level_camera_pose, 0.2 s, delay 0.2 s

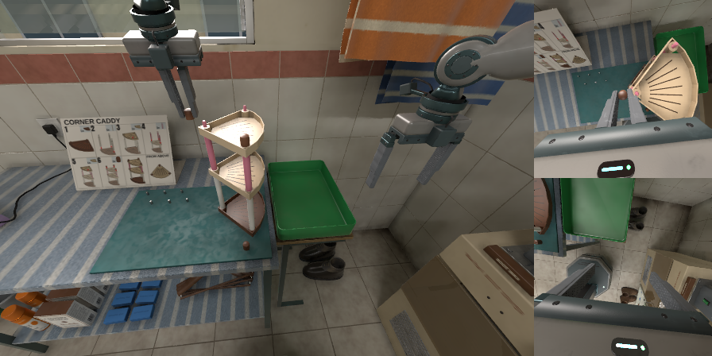R 330 316 367, 0 100 0, 100 0 9, 128. L -201 186 485, -2 97 24, 100 0 8, 21. Base. Camera 583, 0 64 76, 100 0 0
R582579342500600500600500509128 L450546371498597524600500508021 B500500500

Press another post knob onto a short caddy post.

R583579342 L459544371498597524600500508000
